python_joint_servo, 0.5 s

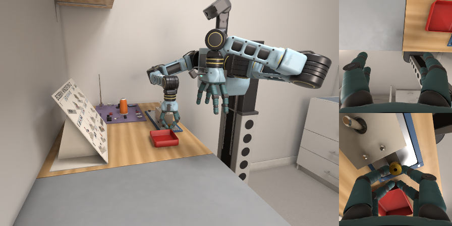R joints 71 10 -90 104 -109 92 119, 338 51 35, 0 0 -100, -91 42 0, 20, tips 19 -18 131, 19 18 131, -19 10 129, -19 -9 129. L joints 97 103 -75 138 -75 106 -54, 285 361 219, 0 0 -100, 0 -100 0, 112, tips 19 66 131, 19 -66 131, -19 -66 131, -19 66 131. Torso joints 679. Base. Camera 658 1001 406, -30 -91 -29, -95 31 2
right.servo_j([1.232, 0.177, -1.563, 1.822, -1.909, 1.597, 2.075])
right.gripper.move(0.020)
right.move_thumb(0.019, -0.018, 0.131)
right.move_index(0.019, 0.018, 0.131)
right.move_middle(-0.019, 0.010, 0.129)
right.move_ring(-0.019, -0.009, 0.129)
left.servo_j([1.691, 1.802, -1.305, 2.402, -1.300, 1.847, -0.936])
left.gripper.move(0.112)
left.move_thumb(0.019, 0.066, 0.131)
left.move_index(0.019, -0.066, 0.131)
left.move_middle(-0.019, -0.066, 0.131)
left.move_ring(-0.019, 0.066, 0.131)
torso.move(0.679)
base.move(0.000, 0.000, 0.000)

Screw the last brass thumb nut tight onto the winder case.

right.servo_j([1.303, 0.175, -1.636, 1.870, -1.862, 1.537, 1.300])
right.gripper.move(0.030)
right.move_thumb(0.019, -0.023, 0.131)
right.move_index(0.019, 0.023, 0.131)
right.move_middle(-0.019, 0.012, 0.128)
right.move_ring(-0.019, -0.011, 0.128)
left.servo_j([1.691, 1.802, -1.304, 2.403, -1.300, 1.848, -0.935])
